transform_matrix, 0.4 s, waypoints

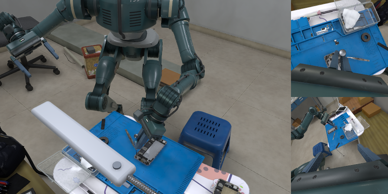R 435 -238 756, 34 72 -60, 78 -57 -24, 110. L 598 149 564, 24 -43 -87, -88 -48 0, 9. Camera 1133 235 1196, -78 -9 -61, -13 99 2
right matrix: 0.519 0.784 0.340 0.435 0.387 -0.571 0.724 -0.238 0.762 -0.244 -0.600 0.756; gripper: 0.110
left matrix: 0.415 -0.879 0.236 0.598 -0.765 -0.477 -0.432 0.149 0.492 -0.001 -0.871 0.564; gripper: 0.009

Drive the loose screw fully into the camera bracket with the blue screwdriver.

right matrix: 0.519 0.784 0.340 0.435 0.388 -0.571 0.724 -0.238 0.762 -0.244 -0.600 0.756
left matrix: 0.097 -0.993 0.064 0.601 -0.863 -0.116 -0.492 0.151 0.496 -0.007 -0.869 0.564; gripper: 0.000
